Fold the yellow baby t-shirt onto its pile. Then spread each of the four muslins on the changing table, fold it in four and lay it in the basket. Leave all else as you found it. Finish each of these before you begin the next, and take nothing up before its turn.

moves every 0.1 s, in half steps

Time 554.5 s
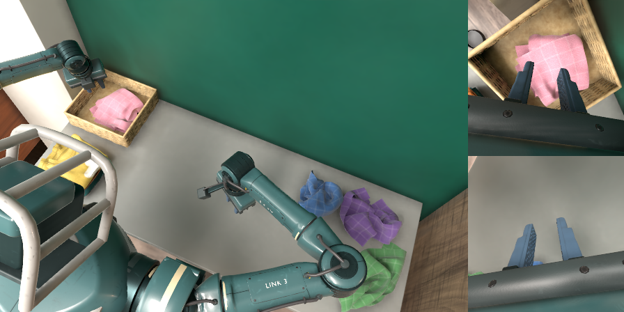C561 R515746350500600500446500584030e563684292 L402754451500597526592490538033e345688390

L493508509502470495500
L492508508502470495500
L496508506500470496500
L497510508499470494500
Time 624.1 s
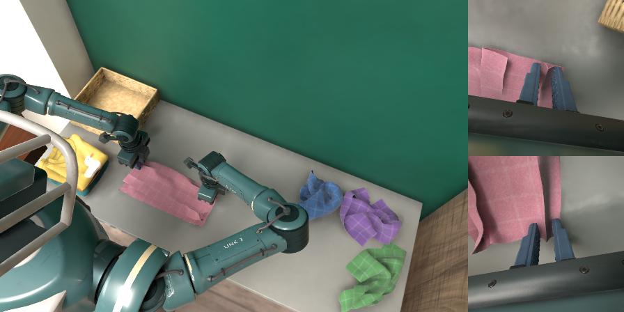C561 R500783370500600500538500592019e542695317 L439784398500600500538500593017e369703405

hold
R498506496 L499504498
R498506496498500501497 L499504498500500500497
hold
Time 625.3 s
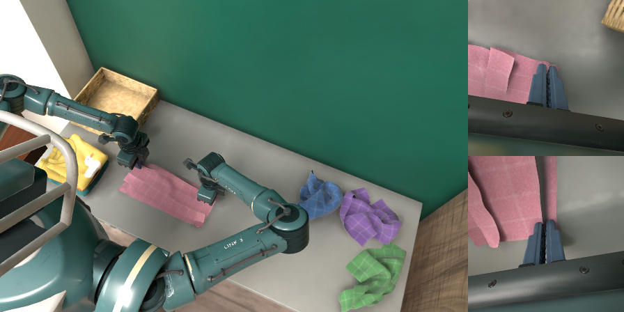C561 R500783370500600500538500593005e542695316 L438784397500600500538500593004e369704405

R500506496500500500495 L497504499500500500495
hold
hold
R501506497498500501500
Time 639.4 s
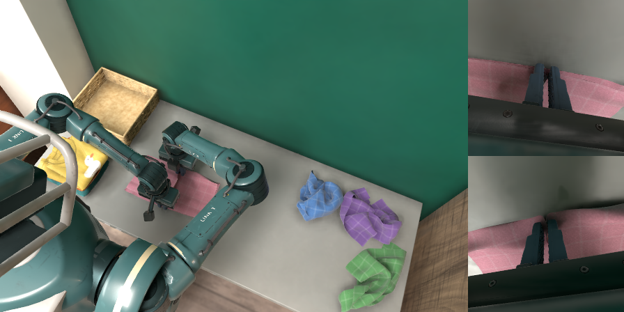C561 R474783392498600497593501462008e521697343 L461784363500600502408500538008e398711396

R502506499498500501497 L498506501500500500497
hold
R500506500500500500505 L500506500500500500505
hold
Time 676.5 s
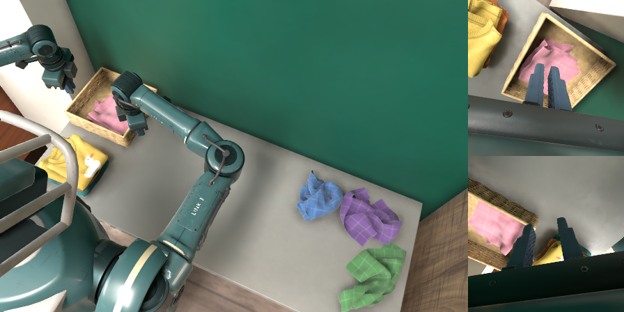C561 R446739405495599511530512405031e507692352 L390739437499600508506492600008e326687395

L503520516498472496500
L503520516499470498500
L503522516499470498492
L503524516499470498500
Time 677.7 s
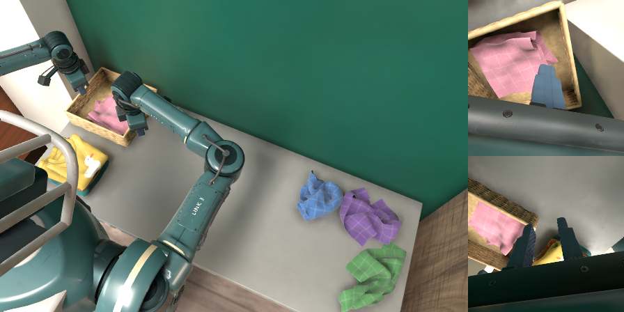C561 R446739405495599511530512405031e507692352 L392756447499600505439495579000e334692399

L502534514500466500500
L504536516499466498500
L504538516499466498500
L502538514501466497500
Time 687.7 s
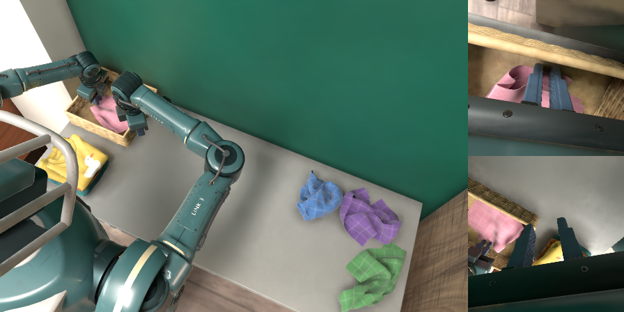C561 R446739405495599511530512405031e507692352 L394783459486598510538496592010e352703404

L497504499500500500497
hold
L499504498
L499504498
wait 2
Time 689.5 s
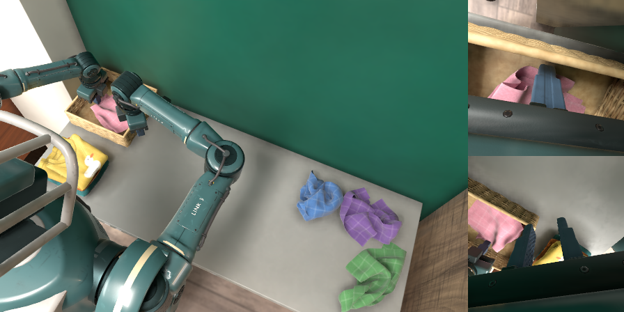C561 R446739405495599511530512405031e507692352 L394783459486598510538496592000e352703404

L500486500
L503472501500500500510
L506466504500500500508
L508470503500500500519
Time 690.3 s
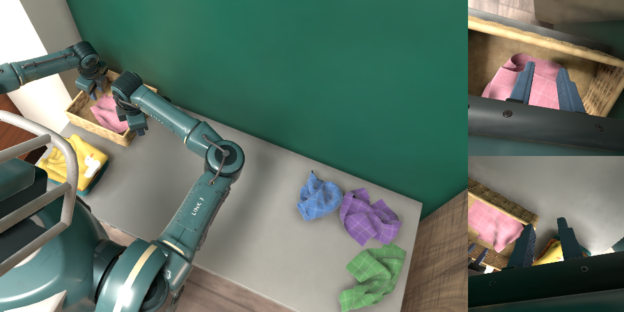C561 R446739405495599511530512405031e507692352 L396773460488599509538496592035e352700404

L507492506
hold
hold
hold
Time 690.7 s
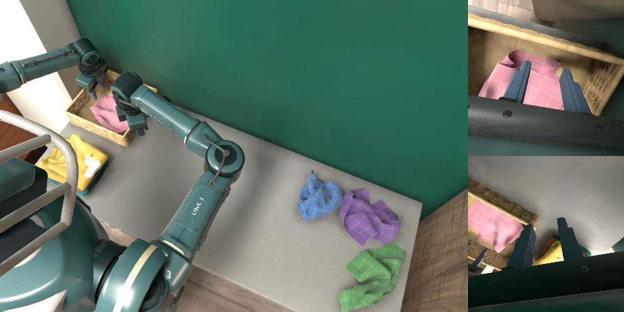C561 R446739405495599511530512405031e507692352 L397772461489599509538496592040e353700404

L499516498497506499500
L499530498496510500500e509506501
L499536498494512501500
L497534499496512500500
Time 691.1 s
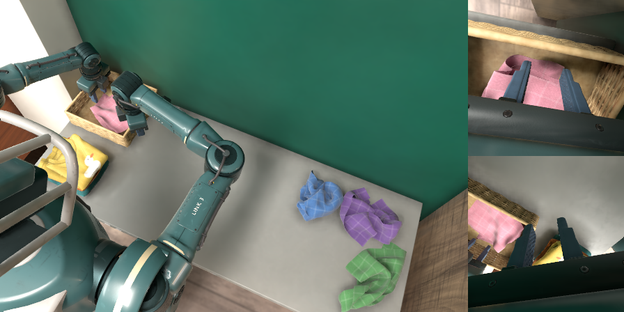C561 R446739405495599511530512405031e507692352 L397778461489599506545499589040e355701404

L497534499495512498500
L499532498495510498500
L499520498497506499500
hold
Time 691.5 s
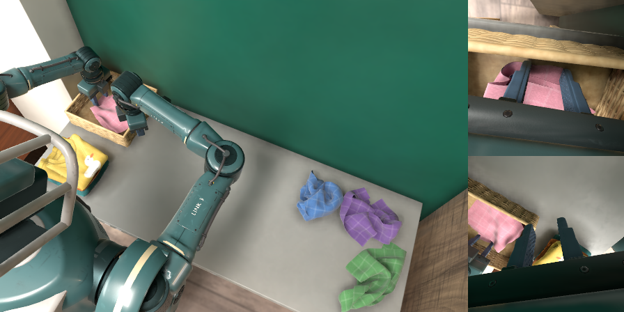C561 R446739405495599511530512405031e507692352 L396783461491599504550501587040e356705404

hold
L499506498498500501490
L497506497498500501490
L496506495501500502490
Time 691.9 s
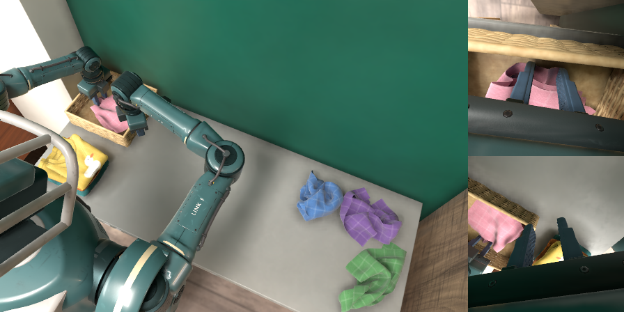C561 R446739405495599511530512405031e507692352 L396783461491600504550501586030e356705404

L496508495501500502490
L496508495
L497508497498500501492
L497508497
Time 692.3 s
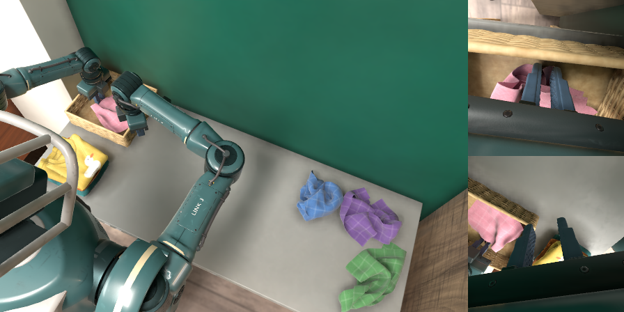C561 R446739405495599511530512405031e507692352 L396783460491599504550501586013e355704404

L497508497
L497508497500500500497
L497508497500500500497
L497508497
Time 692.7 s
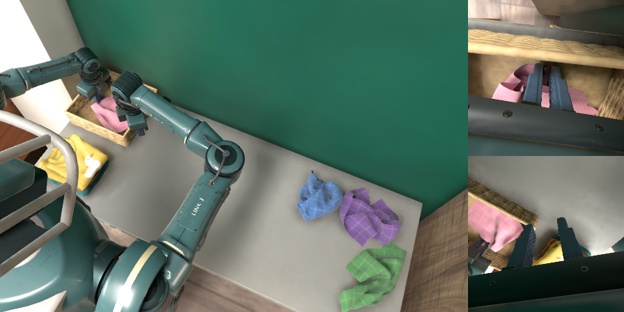C561 R446739405495599511530512405031e507692352 L396783460491600505551501586010e354704404

hold
L497508497
L497508497499500503497
hold
L497508497
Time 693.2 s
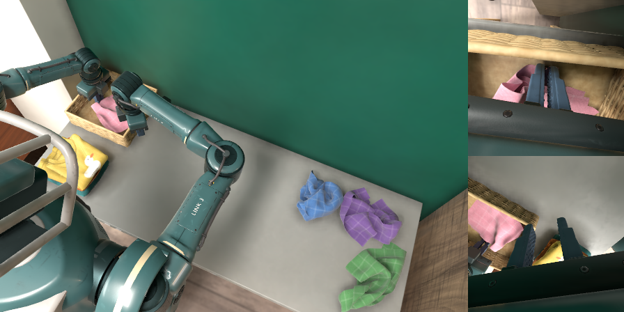C561 R446739405495599511530512405031e507692352 L396783460491599504551501586006e354704404

L497508497498500501497
L497508497
L497508497500498500505
L497508497500498500495
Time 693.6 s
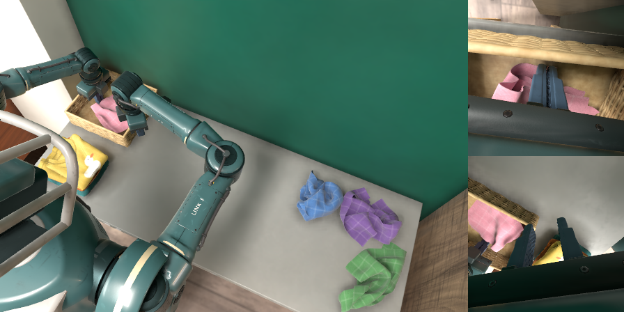C561 R446739405495599511530512405031e507692352 L396783459491600504550501586004e354704404

L497508497499500503500
hold
hold
hold
L497508497
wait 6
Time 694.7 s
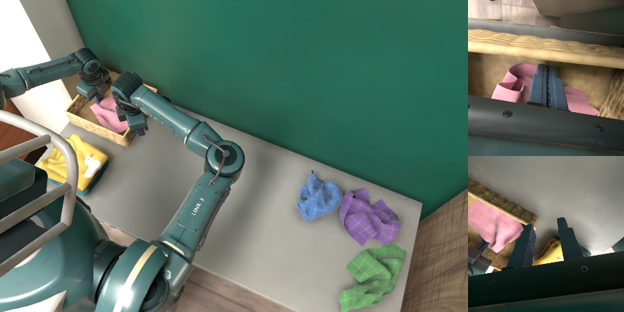C561 R446739405495599511530512405031e507692352 L396783459490599504550501586002e354704404

R513498490501488497500 L496494495501498502500
R526496480501474497500 L498478494503498503500
R531496476501470497500 L501462497505498502500
R530496474501470497500 L505458496505496502500
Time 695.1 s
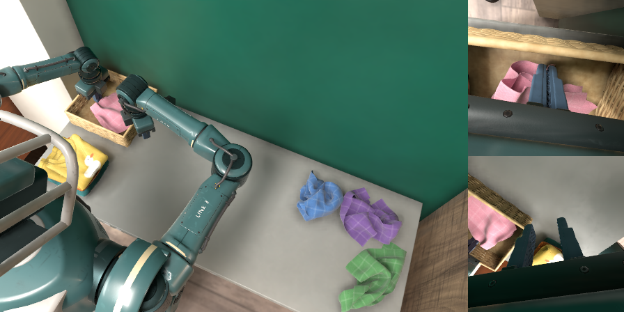C561 R451738402495599512544513411031e512692350 L396779458489599506549500587002e352702404

R530498474500470496500 L502460495
R533498475500470496500 L502460495503498501500
R533498475501470497500 L505458496502496499500
R532496473502470499500 L507456495502496499500
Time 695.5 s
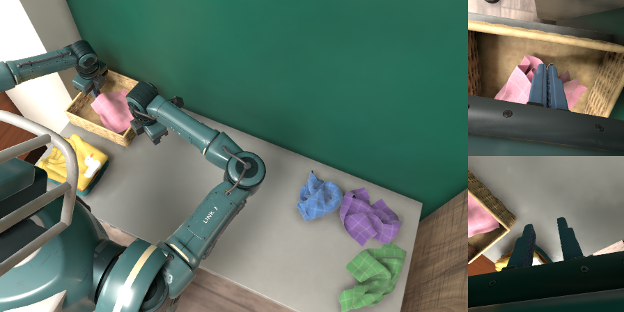C561 R458738396495599512563512424031e519691345 L396770457489599508547498588002e349698404

R534498473504470500500 L504454494502496499500e491470499
R534498473504470500500 L503454492
R534498473505470502500 L505454491502496499500
R534498473506470504500 L507454491
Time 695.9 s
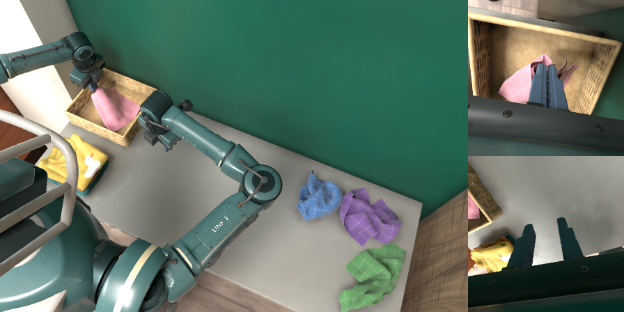C561 R465737390492599514579515441031e528692337 L398760456489599510545496589002e347692403

R537498474509470505500 L505452491502496499500
R537498474509472505500 L507450491
R534498473510472504500 L506450489500496500500
R530500474511472506500 L507450491500496500500
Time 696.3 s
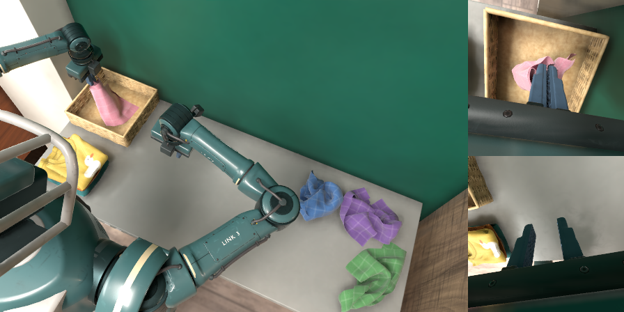C561 R473737385485597519590522461031e537694325 L399749454489599510542495590002e346688403

R531500476511472506500 L509450490502496499500
R529500477513472505500 L508448488502496499500
R526498478515472505500 L506448489502496499500
R524498479515472505500 L509448490501496497500e501474497
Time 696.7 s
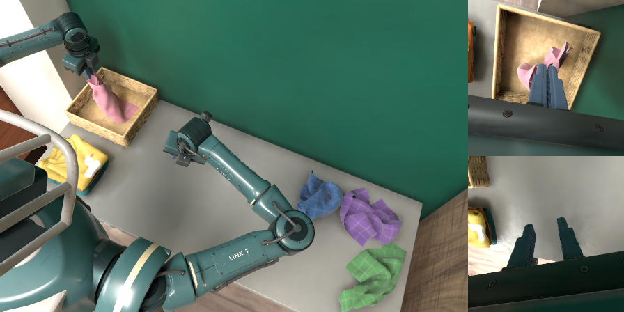C561 R479736379476594524595528483031e543697313 L401738451489599512540494592002e345684402

R522500480514472503500 L509446490501494497500e500472496
R520502481516474502500 L508444488501494497500e500474496
R521500482519474503500 L508444488501494497500
R521500482519474503500 L508442488502494495500
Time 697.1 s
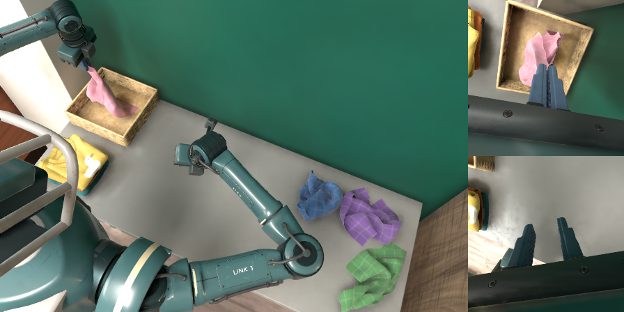C561 R484736375469590530595530507031e547698300 L402726449491599512536492593002e345678401

R521500482521474504500 L511440489502494495500
R519500483523474503500 L511440489500494496500
R520500485525476502500 L512438486501494493500
R515500485525478502500 L510442487501492491500
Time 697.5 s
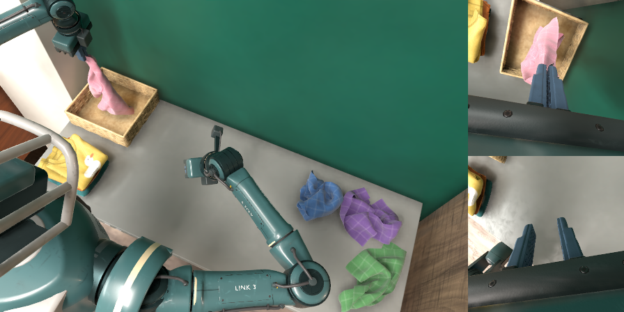C561 R488736372461583539591529530031e549699287 L405712446495599513531489594002e346673401

R512500486525480502500 L510442487501492491500e501472493
R511500489525480502500 L513444486501492493500
R507500491525482502500 L513446484501490493500
R503500492526484504500 L515450483501490491500
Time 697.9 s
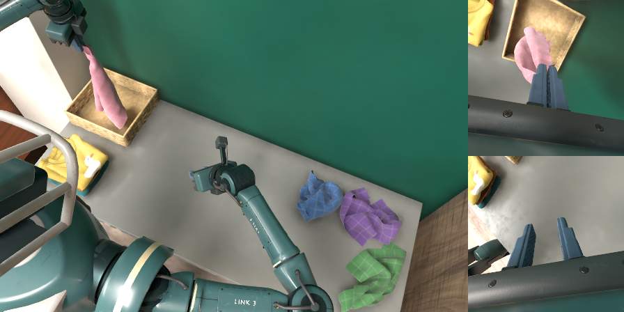C561 R490736369453574547585523548031e548699275 L407700443500599514524486596002e346668399

R499500494525486507500 L517452484501490491500
R497500493525486507500 L519450483502488490500
R497500493527488508500 L522450480502486490500
R498498494527488508500 L521450478502486488500
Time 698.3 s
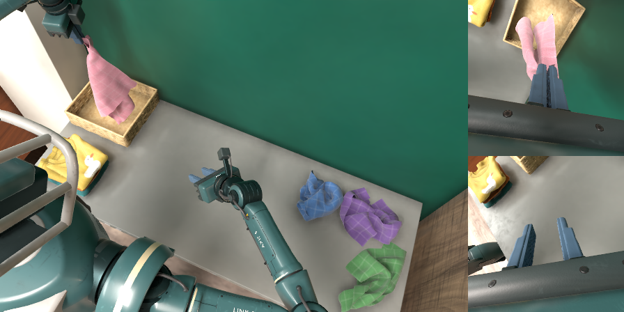C561 R490736368444562556578516560031e547698267 L412689440506599516514484598002e348664398

R498498494527490508500 L525450476503484488500
R498496494528492510500 L527454478503482488500e509474490
R498496494528492510500 L530460474502480488500
R498498496525494509500 L530466474500480489500
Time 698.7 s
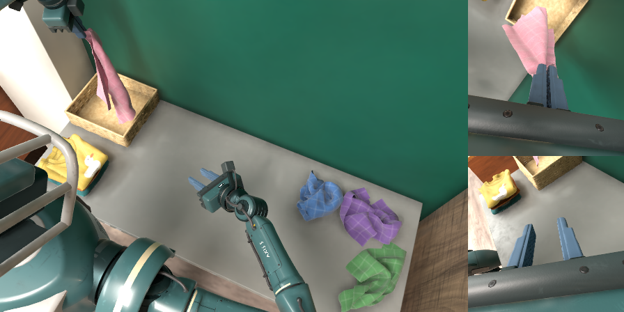C561 R490736366437545563573508568031e546696261 L417679434512597519499481598002e350659396

R499498498521496508500 L532476473498480490500
R500498500517498508500 L534484473498480490500
R500496500514500507500 L537494469498478494500
R497498499511502506500 L541498468496478495500
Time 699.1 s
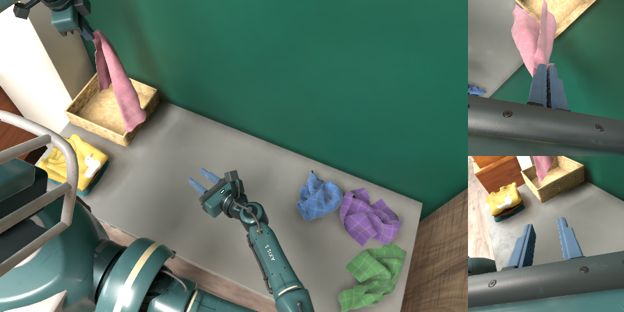C561 R489735366433533567572503570031e545696260 L425675428515597520482483597002e354656396

R494498502509502507500 L543500464496476495500
R493498503509500507500 L545502463497476497500e530482494
R493498503509500507500 L548504460497474497500
R493498503509502507500 L552506458497474497500
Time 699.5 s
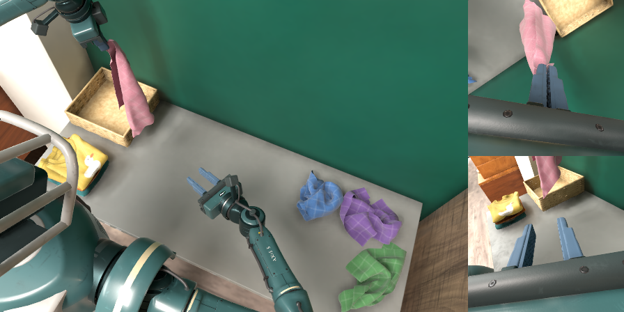C561 R488735367433524570572502569031e545697260 L435675420514597520464486592002e361653395

R489498505507502506500 L556508457495472498500
R487496505506502504500 L558510453496470500500
R488498503505502502500 L560514453496470500500
R488498503505500502500 L557514456496472500500e557484485
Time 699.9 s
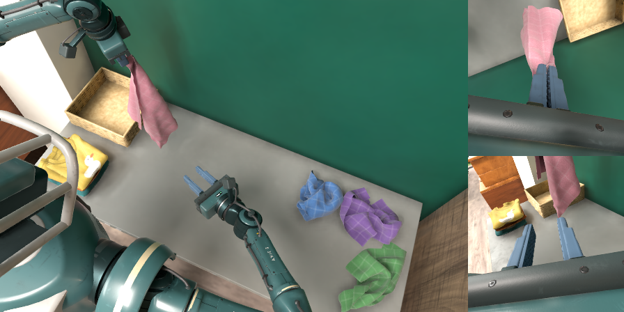C561 R486734368433519572573501568031e546699261 L448678410510597520445489583002e373651393

R493498503 L536510472496482502500
hold
hold
L498500501
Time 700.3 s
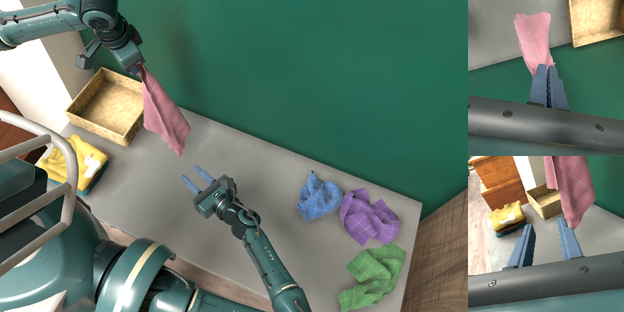C561 R485734368433517572573500568031e546699262 L452679407508598519438490578002e377649392

hold
hold
hold
hold
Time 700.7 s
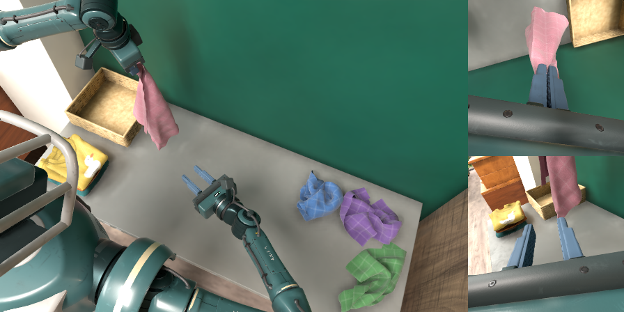C561 R485734368433517572573500568031e546699262 L452679407508598519439490578002e377649392

hold
hold
hold
hold
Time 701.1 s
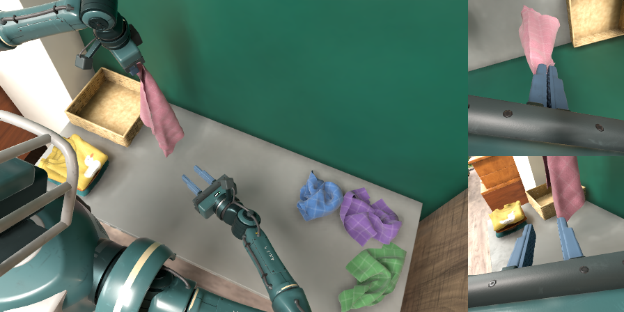C561 R485734368433517572573500568031e546699262 L452679407508598519439490578002e377649392

hold
hold
hold
hold
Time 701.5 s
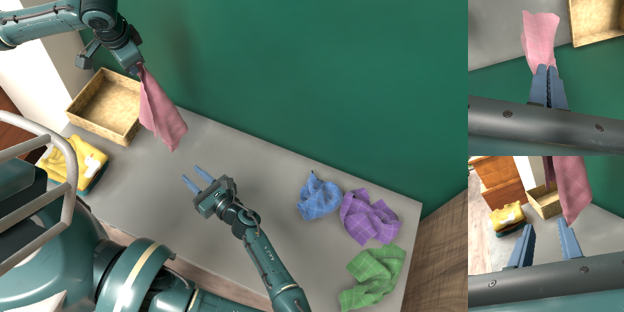C561 R485734368433517572573500568031e546699262 L452679407508598519439490578002e377649392

hold
hold
hold
hold
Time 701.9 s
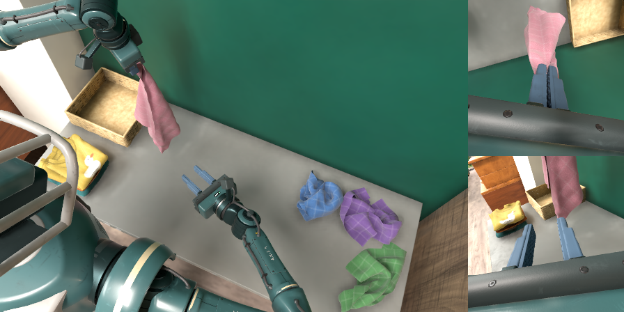C561 R485734368433517572573500568031e546699262 L452679407508598519439490578002e377649392

hold
hold
hold
hold
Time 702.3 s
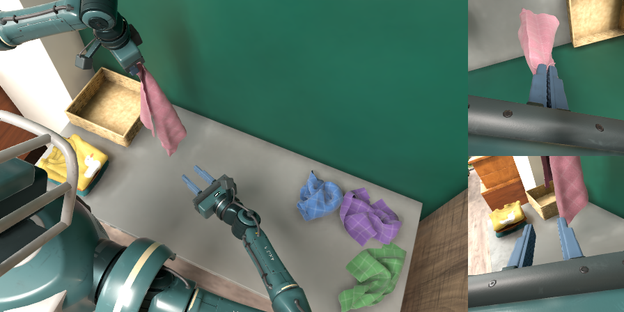C561 R485734368433517572573500568031e546699262 L452679407508598519439490578002e377649392

hold
hold
hold
hold
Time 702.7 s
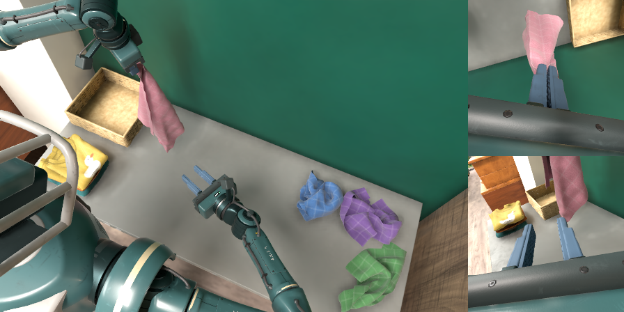C561 R485734368433517572573500568031e546699262 L452679407508598519439490578002e377649392

hold
hold
hold
hold
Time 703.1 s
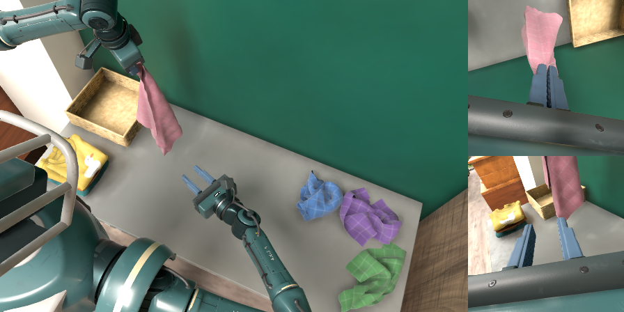C561 R485734368433517572573500568031e546699262 L452679407508598519439490578002e377649392

hold
hold
hold
hold
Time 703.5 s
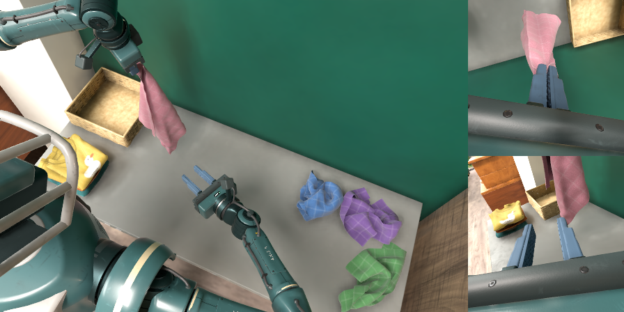C561 R485734368433517572573500568031e546699262 L452679407508598519439490578002e377649392

hold
hold
hold
hold
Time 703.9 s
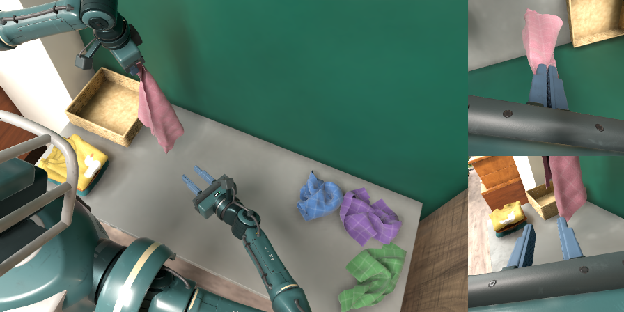C561 R485734368433517572573500568031e546699262 L452679407508598519439490578002e377649392

hold
hold
R473496518504510500496
R445492534508518503500
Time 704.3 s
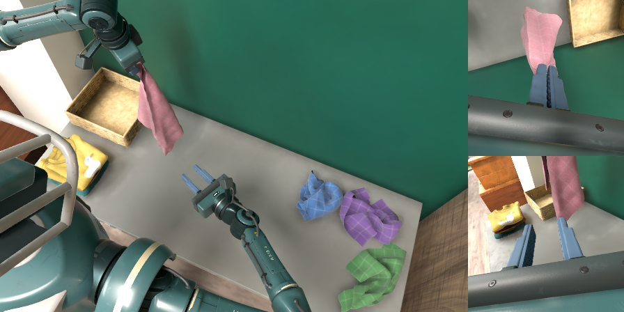C561 R483734370435516574575500566030e546701263 L452679407508598519439490578002e377649392

R434494539506520504496
R437498540504520505500
R444498543504518505500e462628533
R453498544503514503500e455616537
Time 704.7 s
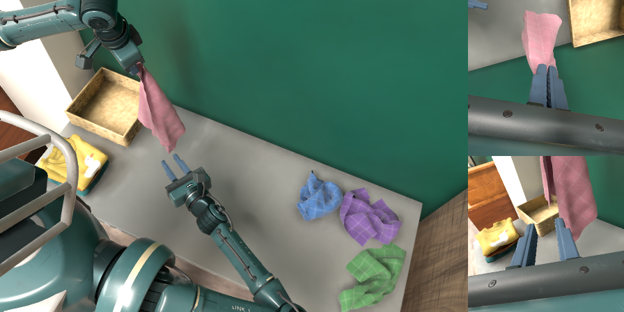C561 R469733379446511583584500555026e541723271 L452679407508598519439490578002e377649392

R459500541503512501500e457592542
R465502541501510502500e460570545
R474504541500508500500e464556543
R481506538499506498500e473538540
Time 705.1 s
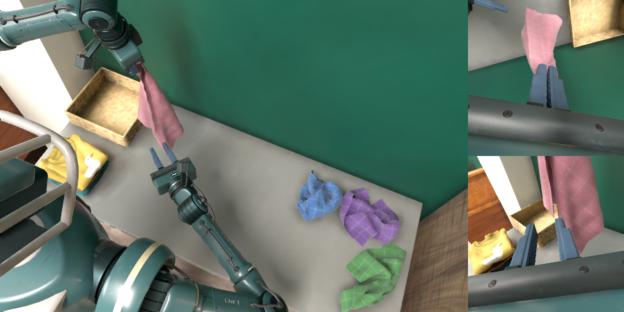C561 R462733388452510587588500548026e533740280 L452679407508598519439490578002e377649391

R487508531499504498500
hold
R500500504
hold
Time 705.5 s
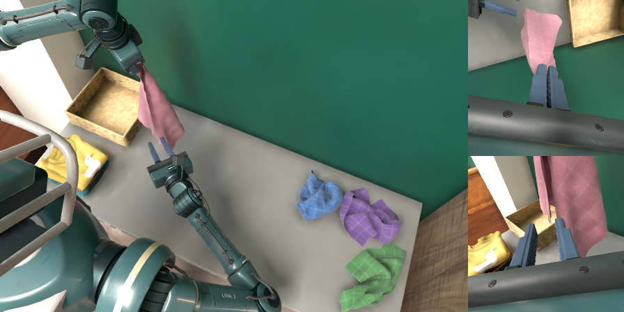C561 R460734392453511588588500547026e530743285 L452679407508598519439490578002e377649391

R500500500
hold
R499502503
R495502513
